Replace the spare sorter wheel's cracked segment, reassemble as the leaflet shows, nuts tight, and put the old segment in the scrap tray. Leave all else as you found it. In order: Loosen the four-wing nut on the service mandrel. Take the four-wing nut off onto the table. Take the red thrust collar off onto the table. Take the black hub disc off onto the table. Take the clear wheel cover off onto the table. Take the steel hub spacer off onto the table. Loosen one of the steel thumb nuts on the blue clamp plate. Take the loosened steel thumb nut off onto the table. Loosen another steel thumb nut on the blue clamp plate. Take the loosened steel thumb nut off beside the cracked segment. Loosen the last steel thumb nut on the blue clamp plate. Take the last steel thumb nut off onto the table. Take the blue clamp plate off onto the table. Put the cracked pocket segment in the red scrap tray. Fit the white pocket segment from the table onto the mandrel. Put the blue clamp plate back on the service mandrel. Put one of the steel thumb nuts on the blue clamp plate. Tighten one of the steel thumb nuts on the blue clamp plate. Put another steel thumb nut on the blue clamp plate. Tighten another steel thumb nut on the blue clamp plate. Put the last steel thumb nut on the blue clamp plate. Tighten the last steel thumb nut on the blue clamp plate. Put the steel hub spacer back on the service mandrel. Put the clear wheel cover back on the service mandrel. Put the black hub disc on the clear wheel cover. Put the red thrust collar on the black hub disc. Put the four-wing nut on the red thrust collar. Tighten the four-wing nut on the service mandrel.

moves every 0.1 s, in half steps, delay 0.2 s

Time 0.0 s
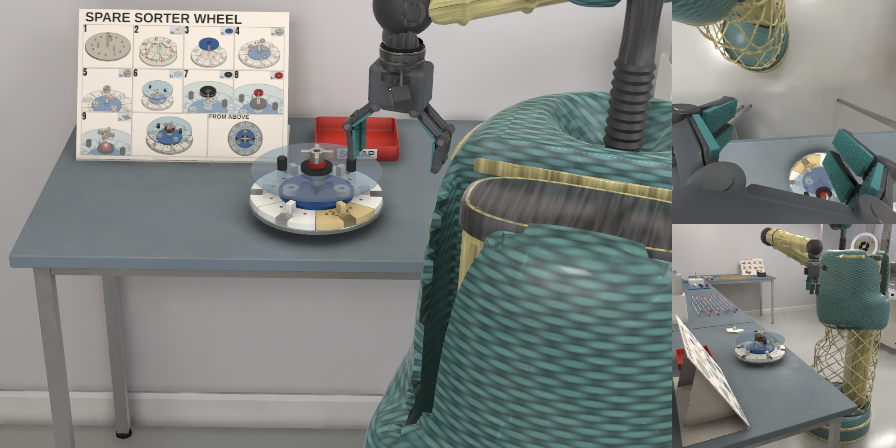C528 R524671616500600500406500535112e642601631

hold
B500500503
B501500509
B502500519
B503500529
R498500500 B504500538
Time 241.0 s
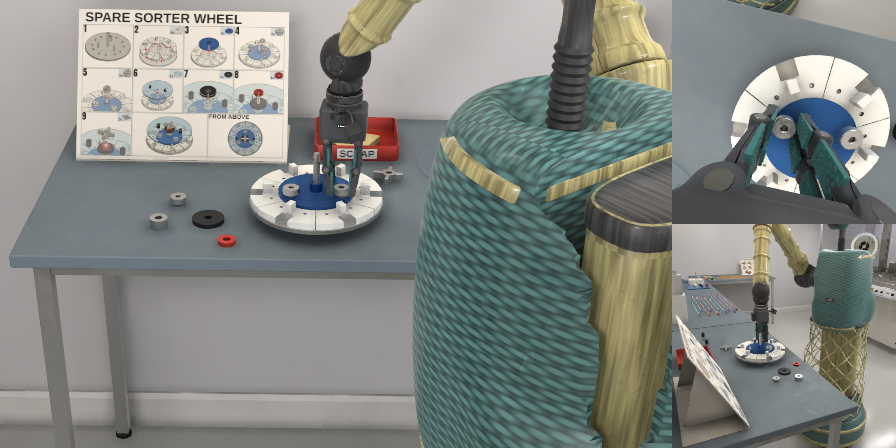C528 R504719696499600499402499521026e570567663

R498500498500618496500
R498500498500620498500e429496440
R498500498500618498500
R498500498500618498500
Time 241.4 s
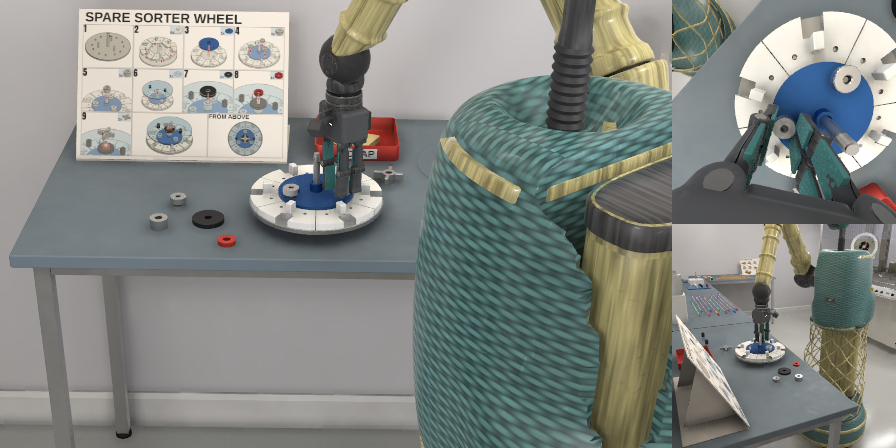C528 R504719696499600500455500589026e554563649

R498500500500610498500e433508442
R498500500500590498500
R498500500500562498500
R498500500502530498500
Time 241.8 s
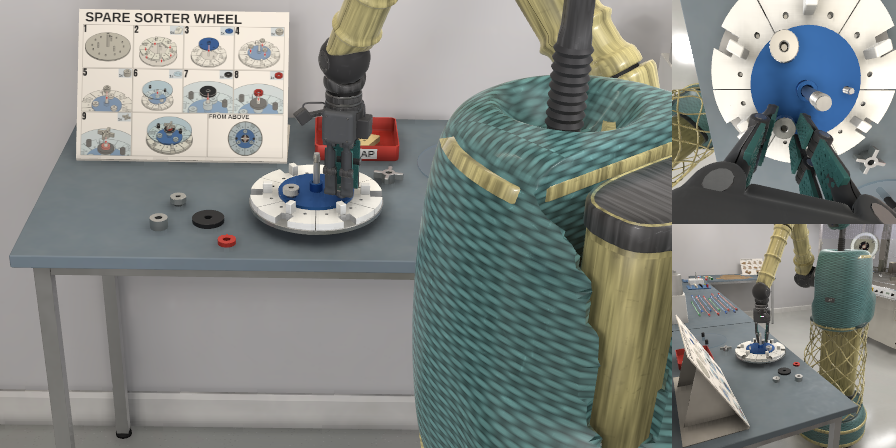C528 R504719696499600500537501593026e540564637

hold
hold
R500500500500498500510
R500500500500498500508
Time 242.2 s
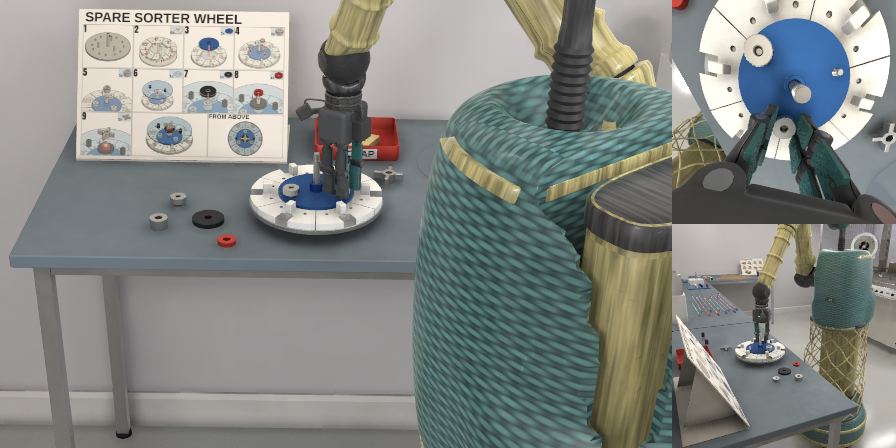C528 R504719696500600500555500583026e535565632

hold
hold
R500500500500492500500
R500500500500470500500
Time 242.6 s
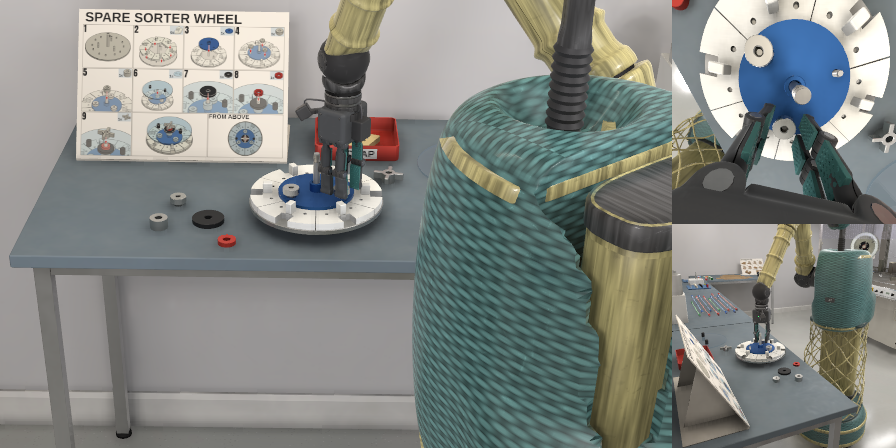C528 R504719696500600500555501584035e535565632

R500500500500442500500e536492531
R500498498500412500500
R502498500500390500500e564492555
R502500500500382500500
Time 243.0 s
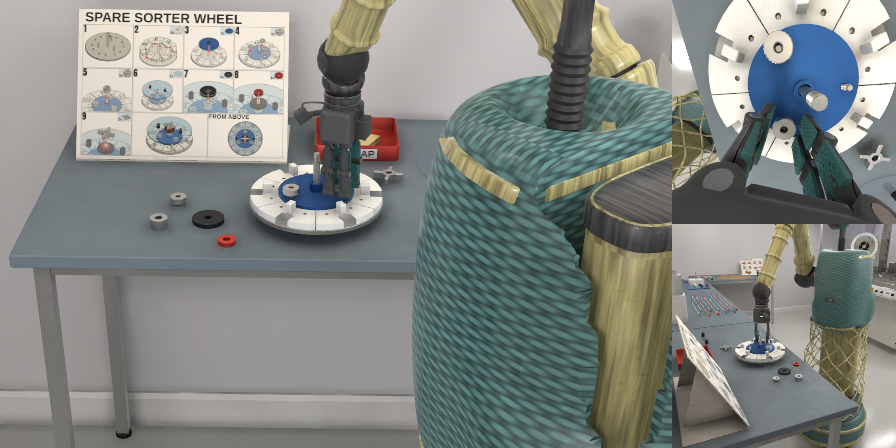C528 R504720696500600500527500596035e539564636

R500500500498382500500
R498500498498382500500e571506562
R498500500500382502500
R502500500498382502500
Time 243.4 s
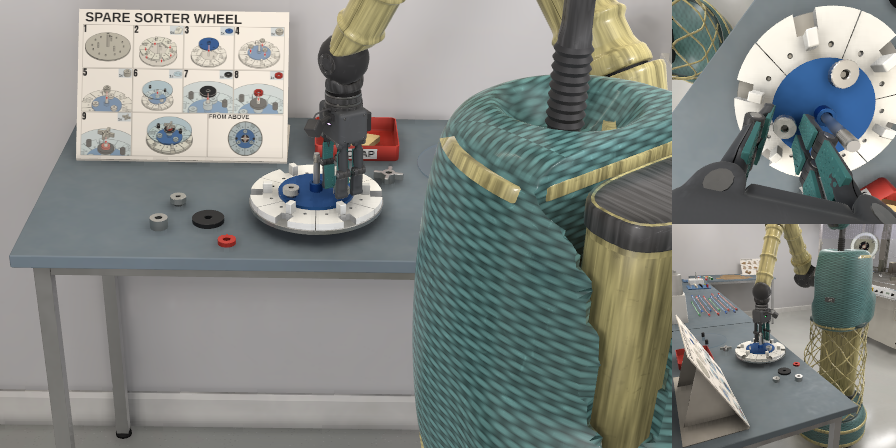C528 R504719696500600500443500582035e552563647

R500498500498382500500e569518562
R498500500500382500500
R500500500500384500500e569530562
R500500498500382500500
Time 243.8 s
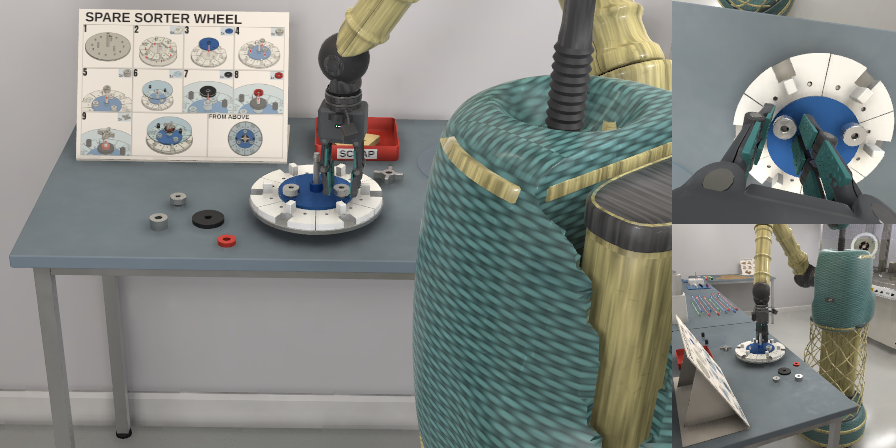C528 R504719696500600500400500507035e568566661

R500500500498380500500e571542562
R500500500498382500500
R500500500500382500500e562550555
R498500498500380500500
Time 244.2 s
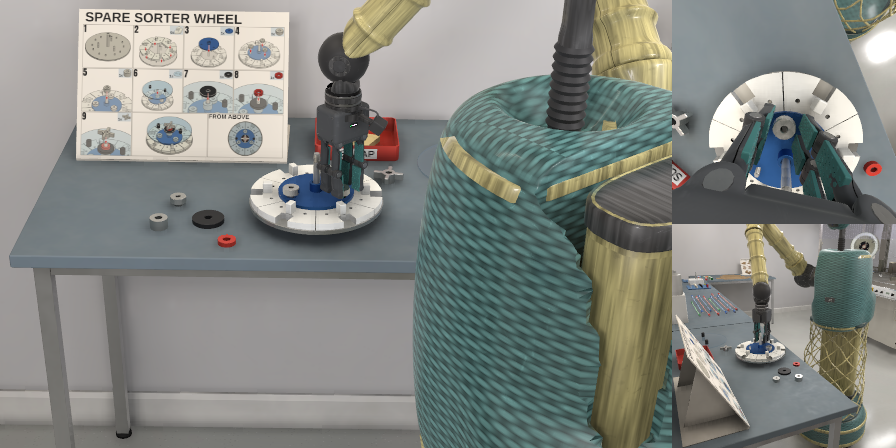C528 R504719696500600500432500427035e582574674

R500500498498382500500e554554549
R498500500498386500500
R500500500498388500500e545550538
R500500498500390500500
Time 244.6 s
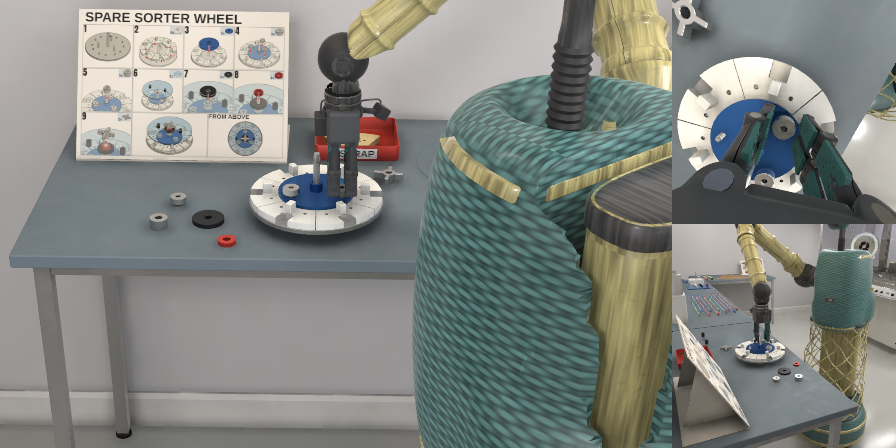C528 R504719696500600500514500401035e595584685

R500500498500390502500e536546529
R498500498498392500500
R500500500498392500500e526542524
R498500500500392500500
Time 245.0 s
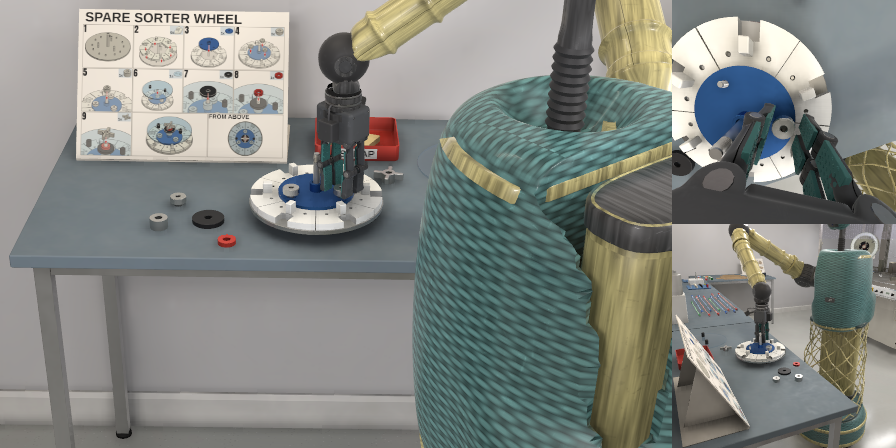C528 R504719696500600500582500443035e603594692

R498500498500392500500e522538520
R500500498498392500500
R500502500498396500500e521534516
R500500500500396500500
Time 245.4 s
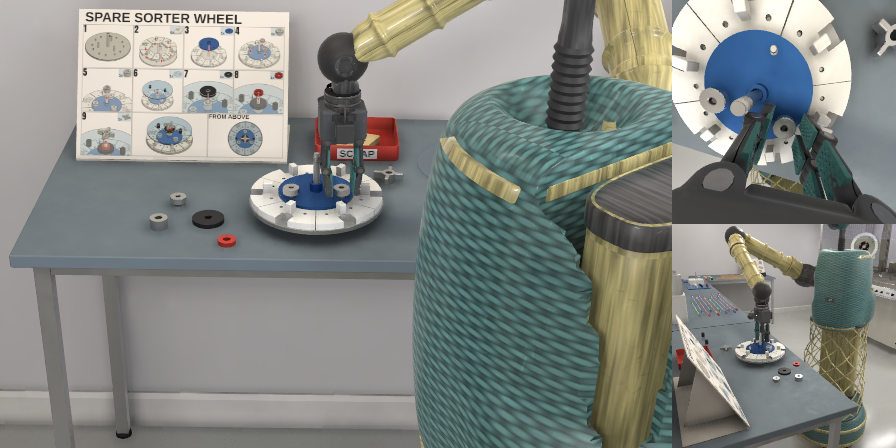C528 R504719696500600500598500520035e608602697

R500500498500396500500e515530513
R500500498498398500500
R500500500498412500500
R498500500500432500465e509518507
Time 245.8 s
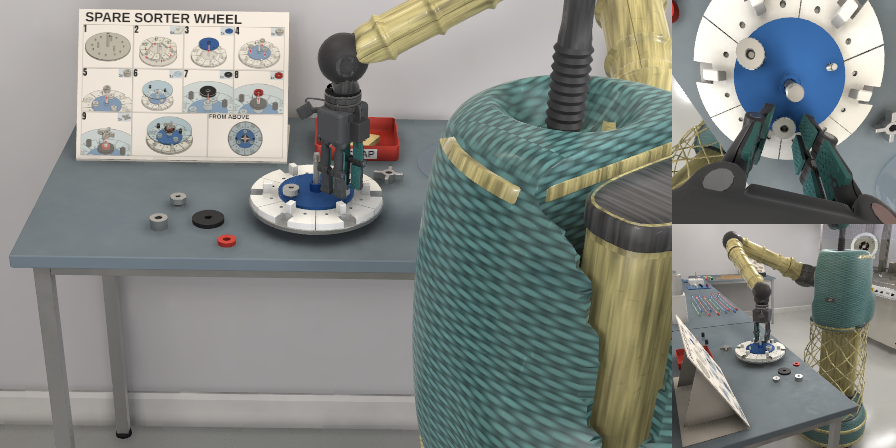C528 R504719696500600500556500583035e612609700

R498498498500462500500
R500500498500486500500
hold
R500498500500504500500
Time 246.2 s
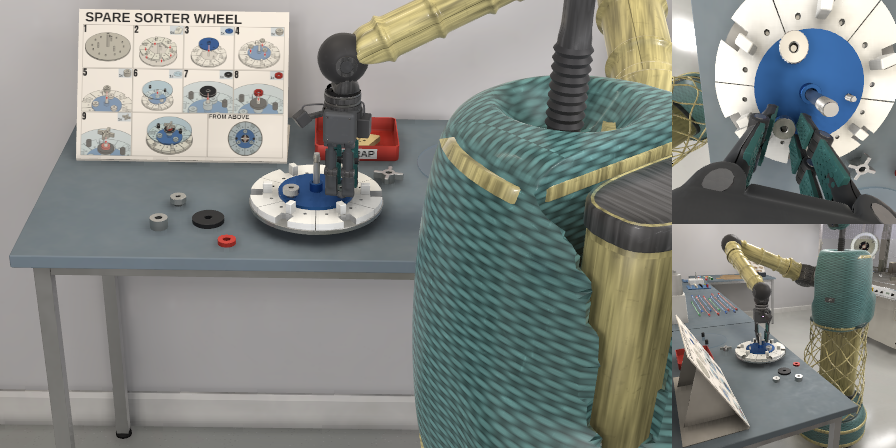C528 R504719696500600500517500599027e613613701

R500498500500522500500
R500498500500546500500
R500500500500574500500e493482493
R500500500500594500500
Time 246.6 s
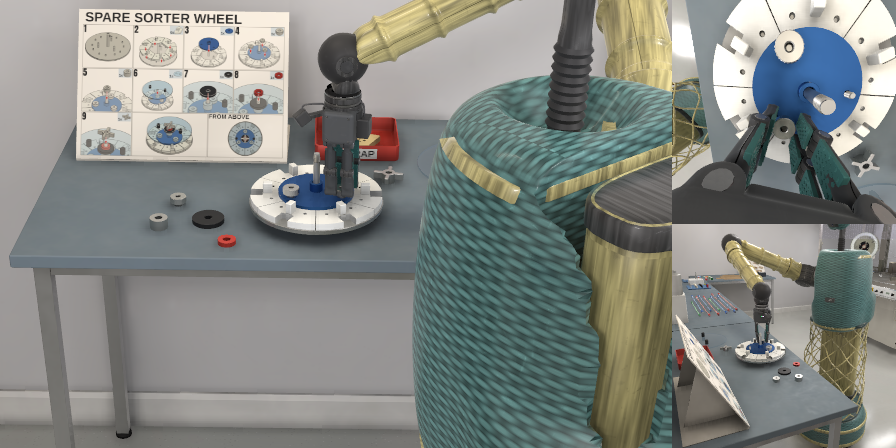C528 R504719696500600500528500596026e613613701

R500500500502602500500e489478491
R500500500502604500500
R500498500502604500500
R500498500502604500500e481466484
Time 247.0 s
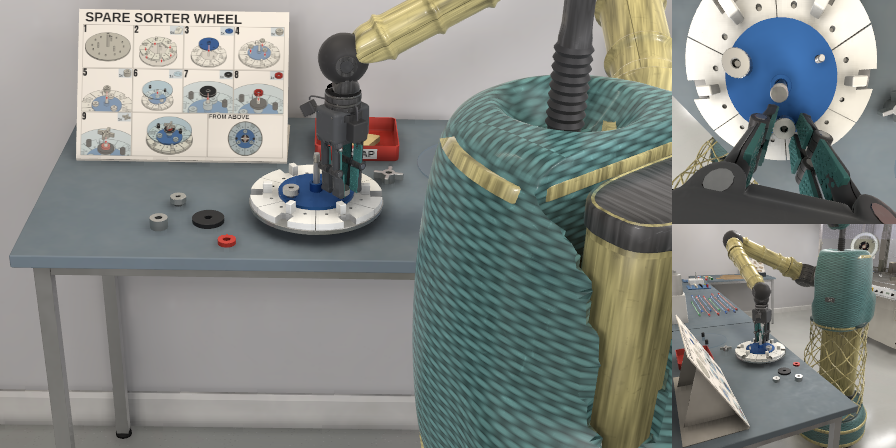C528 R504720696500600500583500556026e611608699

R500498500502604500500
R500498500502608498500e477464482
R500500500502608498500
R500500500502610498500
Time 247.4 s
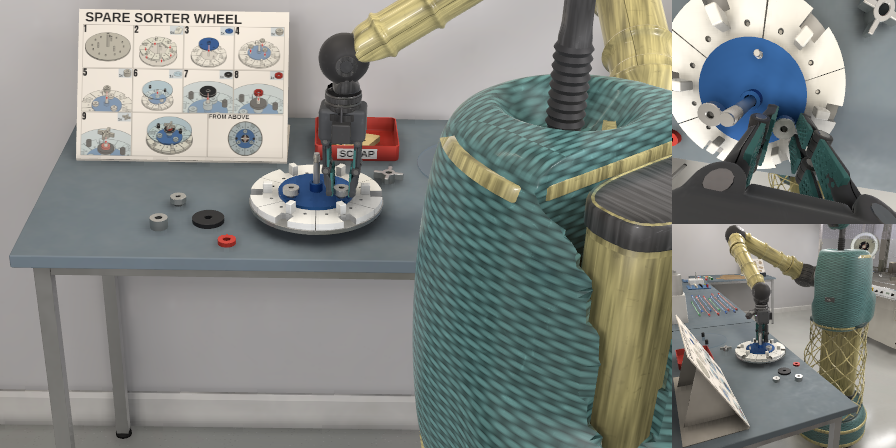C528 R504720696500600499598500482026e607601696

R500500500502610498500e468456473
R500500500502610498500
R500500500502610498500
R500500500502612498500e457452464
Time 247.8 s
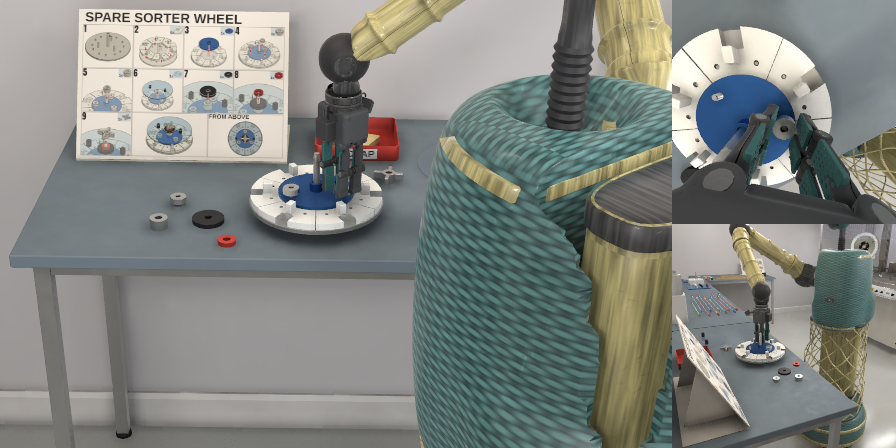C528 R504720696499600500554500416026e602593691

R500500500502612498500
R500500500502614498500
R500500500502616498500e442450449
R500500500500616498500
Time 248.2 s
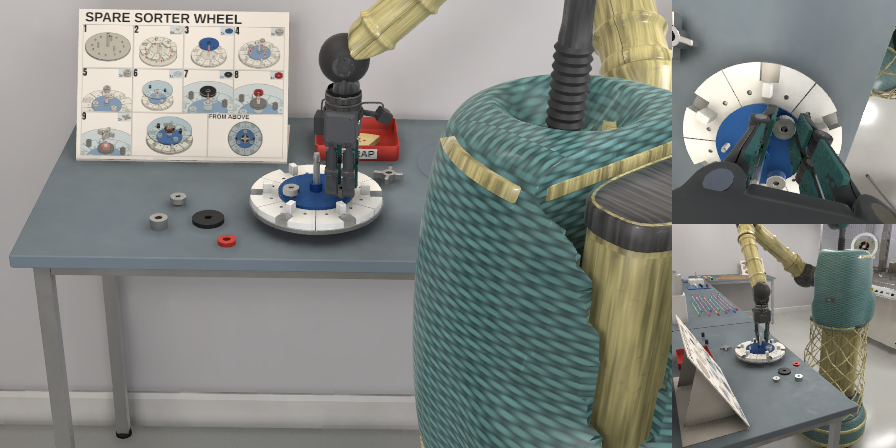C528 R504720696499600500474499404026e594583684

R502500500500616498500
R500500498502616498500e429456440
R500500498502614498500
R500500498500614496500
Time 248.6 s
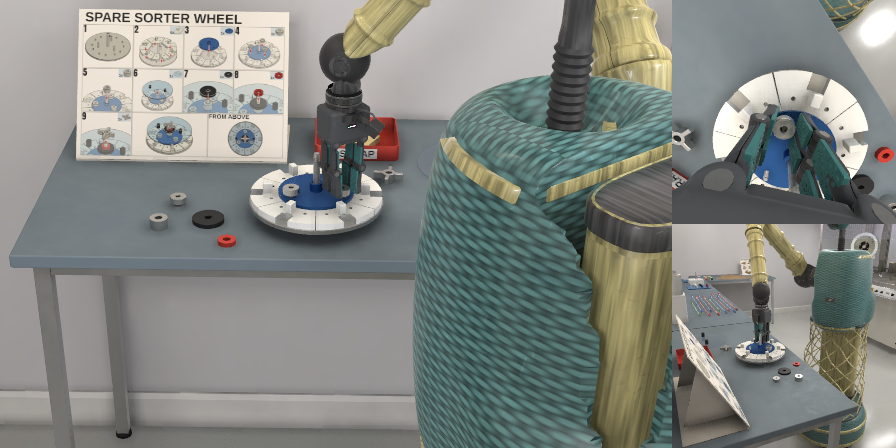C528 R504720696499600499409499458026e581573673

R500500498500614496500e425472436
R500500498502616496500
R500500498502614496500e427482438
R500500498500614496500
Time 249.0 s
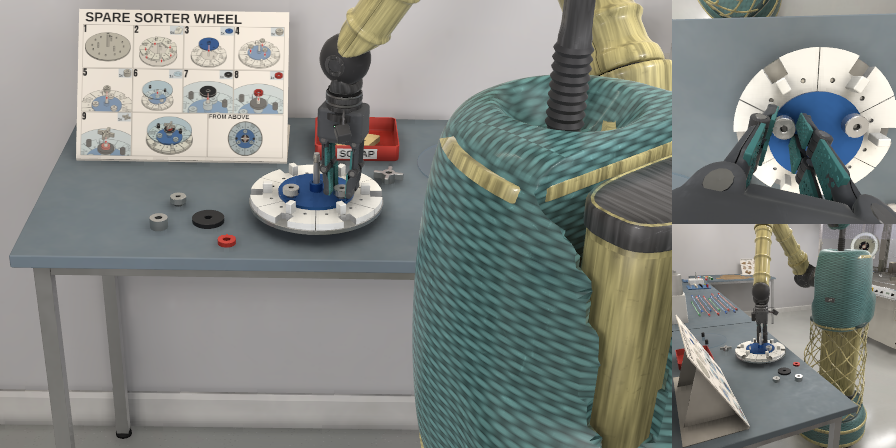C528 R504720696499600499409499541026e568566661

R500498498500614498500
R500498498500604498500
R500498498500596498500
R500498498500586498500e448504455
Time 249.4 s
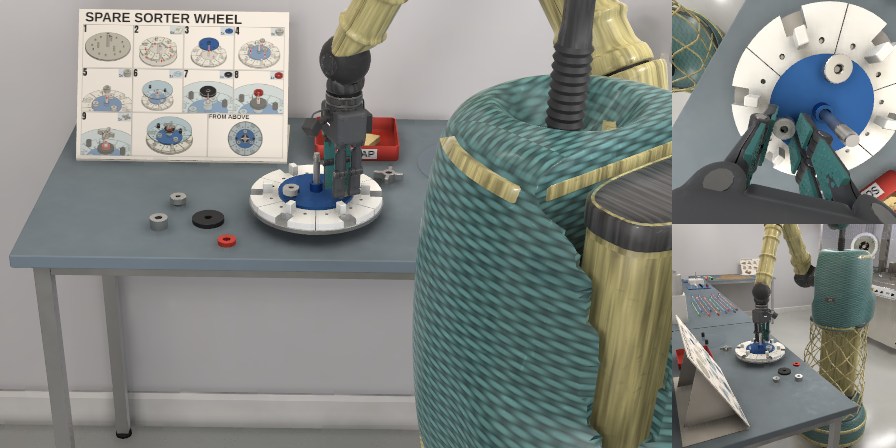C528 R504720696499600500470500595026e553563648

R500498498500574498500
R500498498500562498500
R500498498500552498500
R500498498500542498500
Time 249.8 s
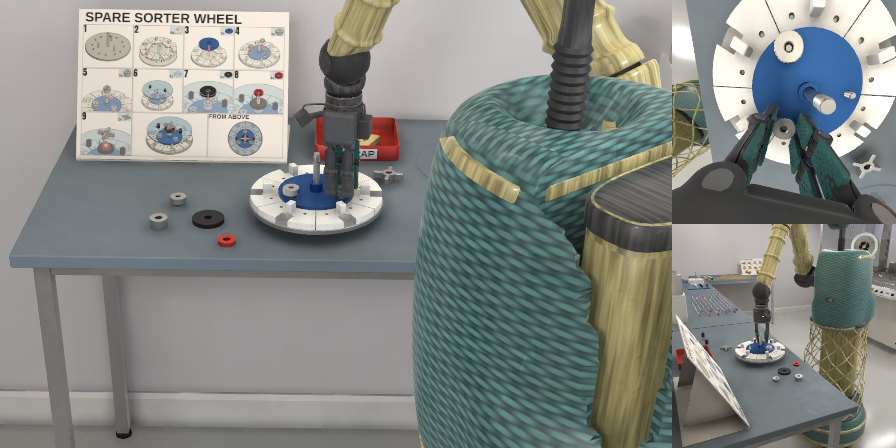C528 R504720696499600500529500596026e543564639

R500498498500534500500
R500498498500522500500
hold
hold
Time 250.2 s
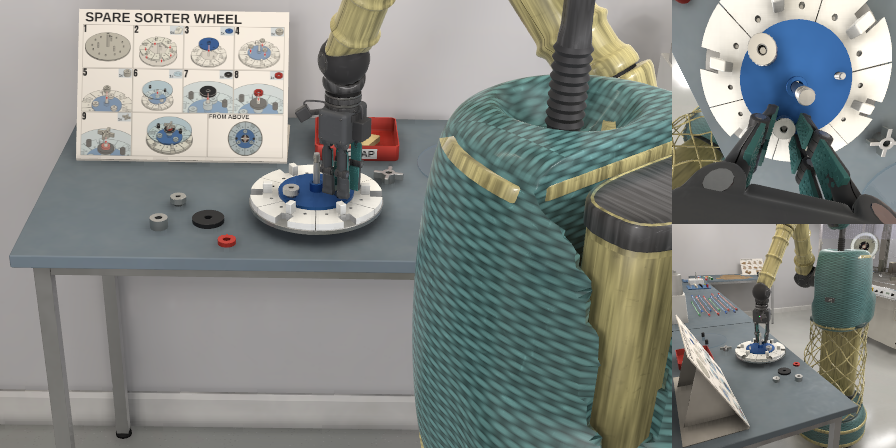C528 R504720696500600500552500585026e537565634

R500500498500504500510
R500500498500504500508
hold
hold
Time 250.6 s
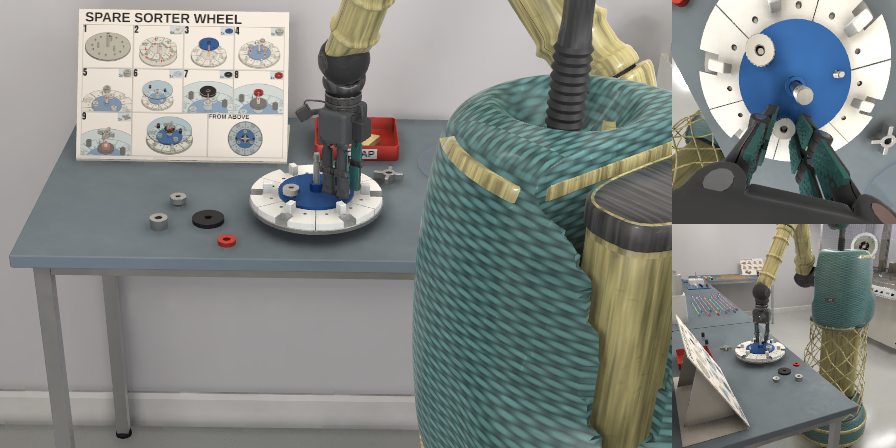C528 R504720696500600500553500585029e537565634

hold
hold
R500484500500496500500e510490497
R500464500500488500500e521480490
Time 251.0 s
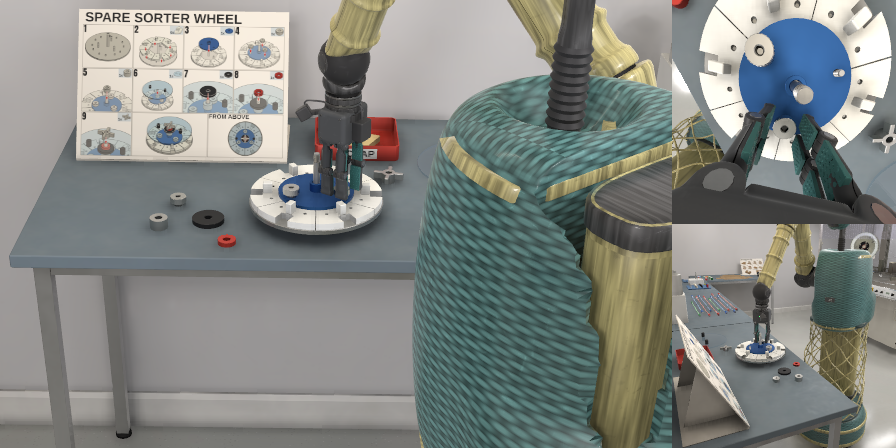C528 R504720696500600500555500584035e536565634

R500438500500464500500e543466488
R498422500500440500500e561458491
R484416505500422500500e568460500
R463428507498414500510e561474515
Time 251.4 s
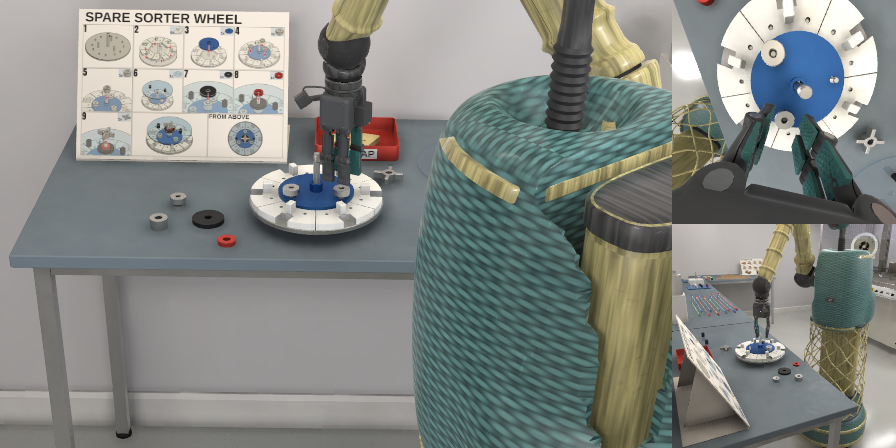C528 R504710696500600500538500593035e541561632

R433458512498412498500e533502537
R406484518500412500500e506524553
R392500519500412500500e491540561
R390502517498414500500
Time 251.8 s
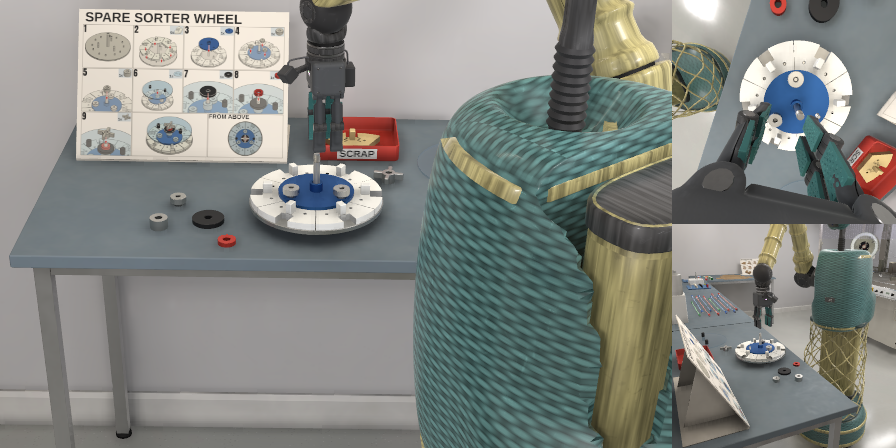C528 R494698698500600500475500597045e553555635

R392502517498414500500
R392502519500414502500
R392502517500416502500e477560562
R392500517500416502500
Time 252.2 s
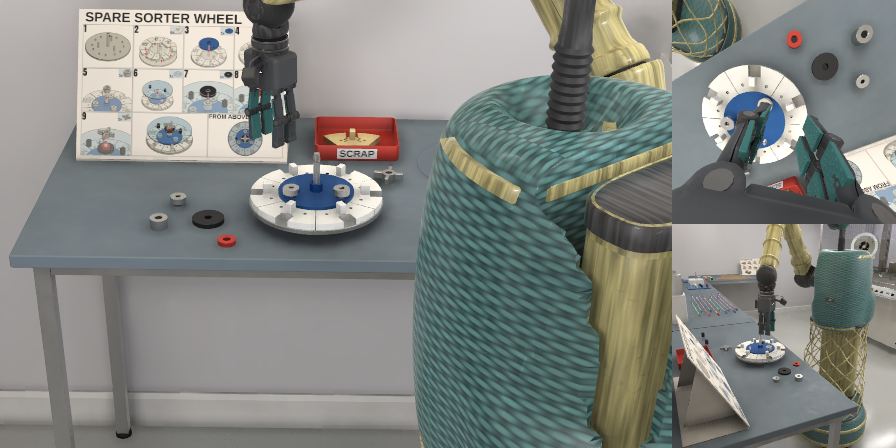C528 R470698702501600500421501562045e549565648

R392502519500414502500
R394506517500414502500
R396514515500408502500
R406530514500404502500e458594543
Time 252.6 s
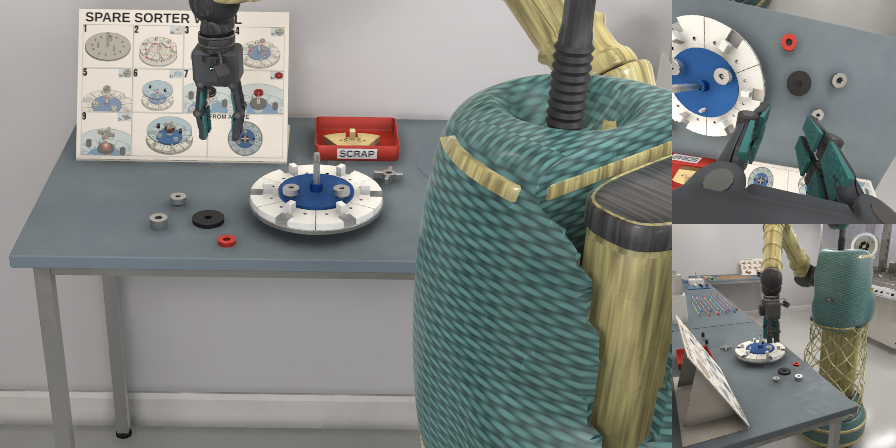C528 R447698706501600500400501502045e542580660

R433558510498404502500e468594544
R461584507498406502500e480586543
R484594501500412502500e491574539
R496592498502424502500e497562534
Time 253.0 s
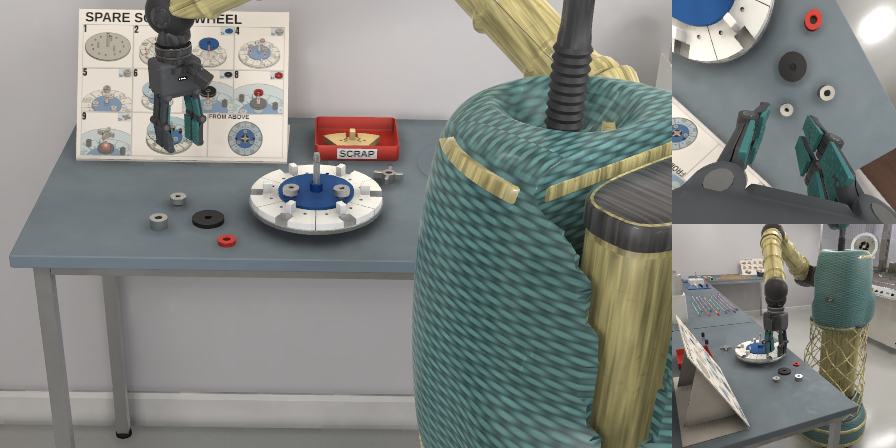C528 R430706709501600499423500437045e533599669

R498574496500450502500
R498552496500474502500
R500530496
R502514500
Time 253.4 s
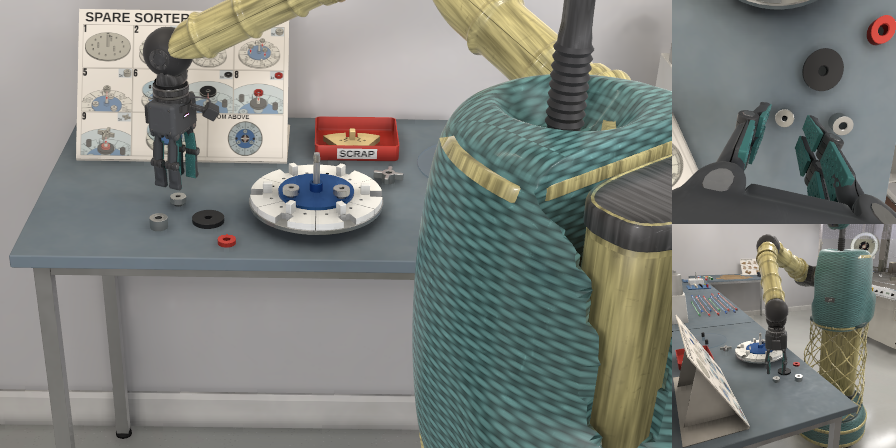C528 R429724709500600499460500408045e531614676

hold
R500502500500500500500
R500500498
hold
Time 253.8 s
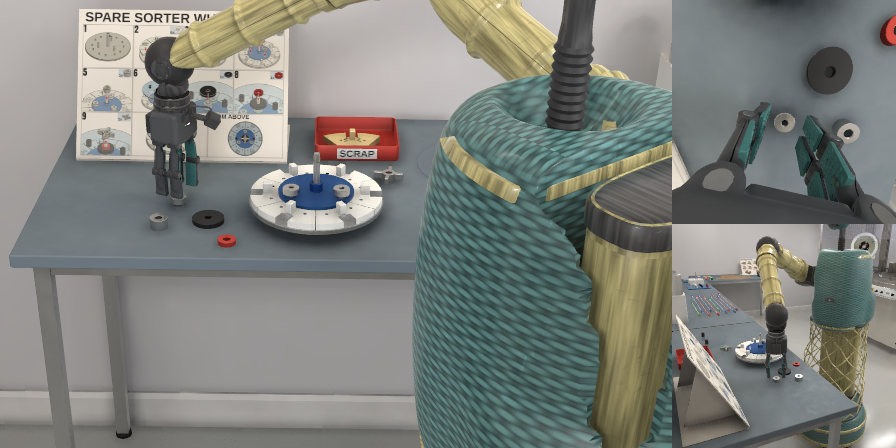C528 R429727709500600500462500407045e531616677

hold
hold
R500510498
R500520496
R500524498
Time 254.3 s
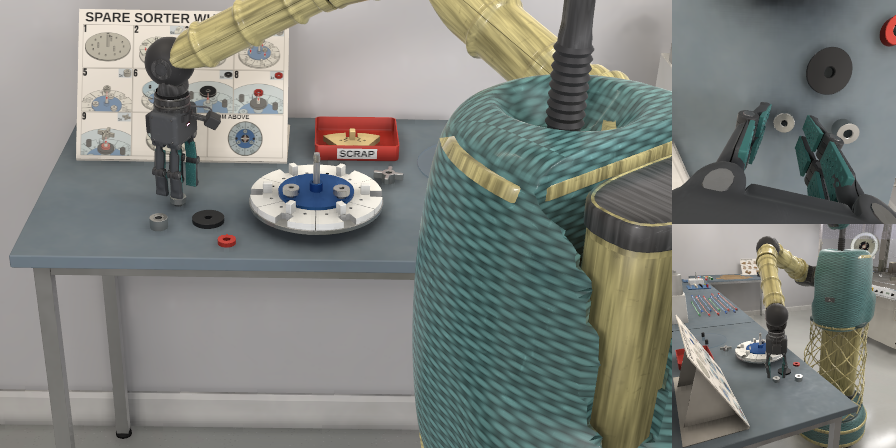C528 R429727709500600500462500407045e531616677

R500520500
R500512500
hold
hold
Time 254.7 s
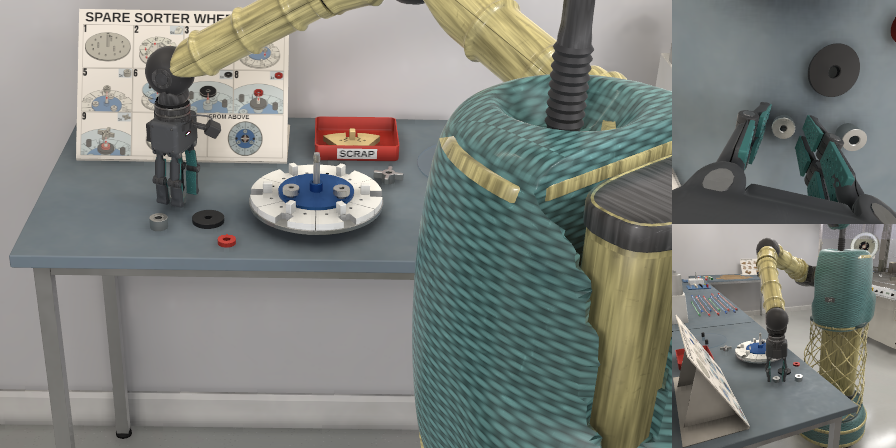C528 R429731709500600500462500407045e530618677

R500500498500500500460
R500500498500500500460
R500498500500500500460
hold
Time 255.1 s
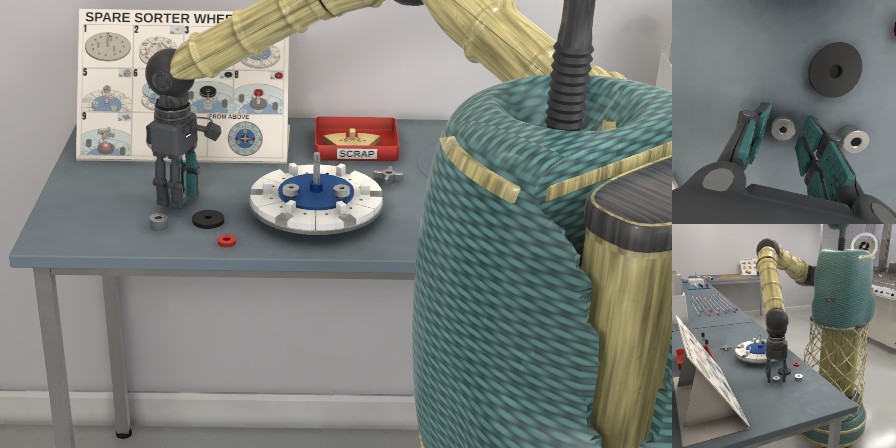C528 R429732709500600500462500407040e530618677

hold
hold
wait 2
R500486500500496500500
R500468500500486500500
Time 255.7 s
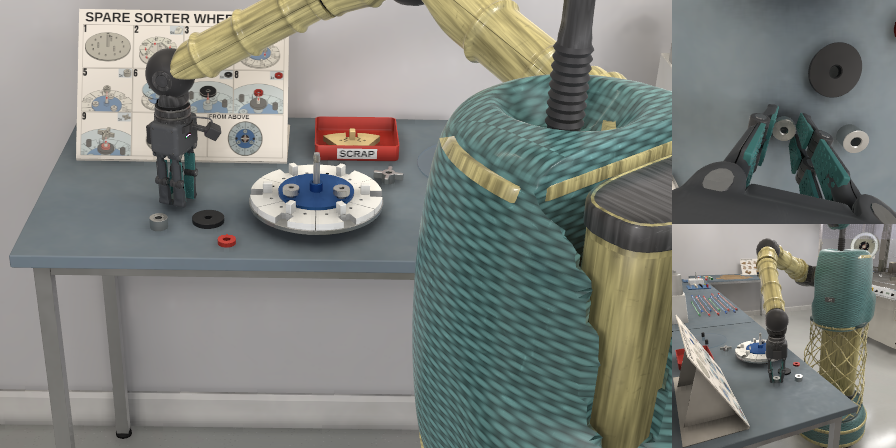C528 R429732709500600500462500407027e530618677

R500442498500462500500
R500422498500438500500e529476510
R502408500500420500500e535476515
R502402502498408500500e537478515
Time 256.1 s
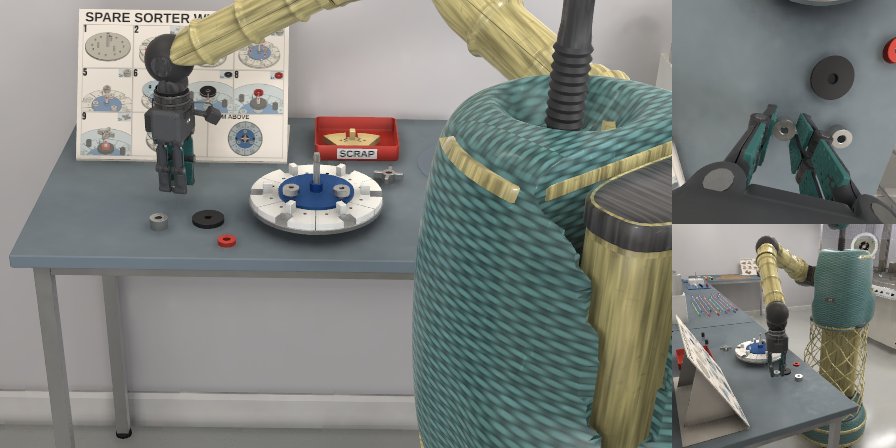C528 R429723709500600500482500402026e532615677

R512402501498402498500e541476515
R526418502500400498500e550478520
R550440506500400500500e568480530
R572460508498400500500e585486539
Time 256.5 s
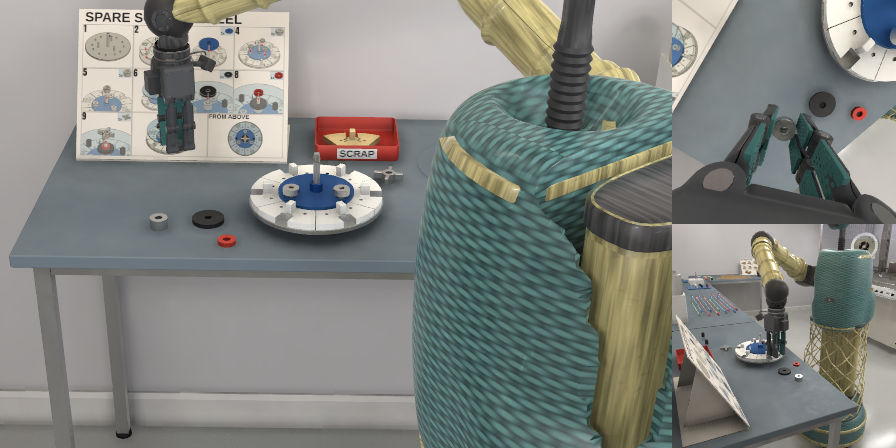C528 R431703709500600500549500413026e540610680

R592480510498400500500e600492546
R599494510498402498500e605498545
R604500509498402498500e609506543
R606500509498404498500e611512539
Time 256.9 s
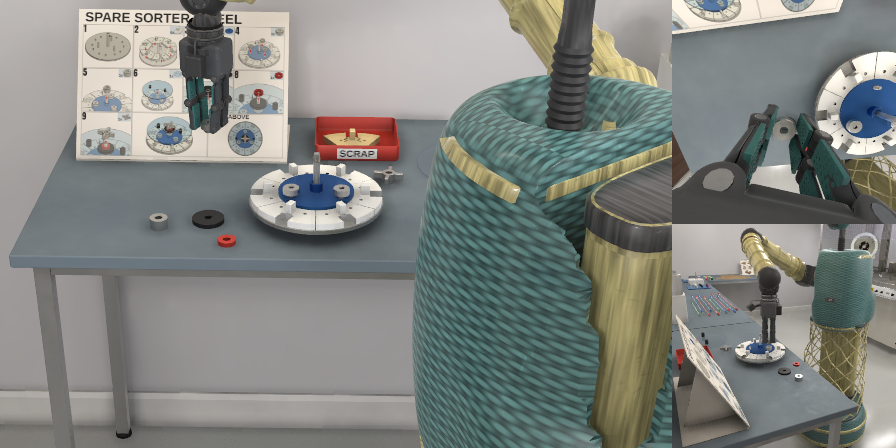C528 R447696711499600501595501469026e558606688

R609500513498404498500e615514536
R609500513498402498500e612518531
R605500511498404498500e610522525
R602502508498406498500e603526521
